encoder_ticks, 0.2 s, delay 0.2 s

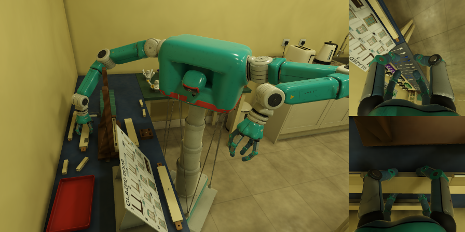R joints 16 73 -50 77 78 -53 8, 326 -579 779, 0 -1 -100, 100 -4 0, 55, tips 0 -33 122, 33 0 122, 0 36 122, -35 0 122. L joints 80 88 -77 129 88 -63 32, 410 301 1108, 29 -15 -95, -83 45 -33, 42, tips 0 27 123, 27 0 123, 0 -28 123, -28 0 123. Torso joints 555. Base. Camera 992 320 1585, -76 -35 -55, -46 88 7
2227,2873,1475,2929,2937,1442,2141,55,0,-33,122,33,0,122,0,36,122,-35,0,122,2956,3052,1167,3512,3052,1328,2410,42,0,27,123,27,0,123,0,-28,123,-28,0,123,555,0,0,2048

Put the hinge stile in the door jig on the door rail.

2222,2937,1497,3005,2957,1413,2167,41,0,-7,111,-2,0,105,0,-2,105,1,0,105,2956,3052,1166,3512,3052,1328,2410,42,0,28,123,28,0,123,0,-28,123,-29,0,123,555,0,0,2048
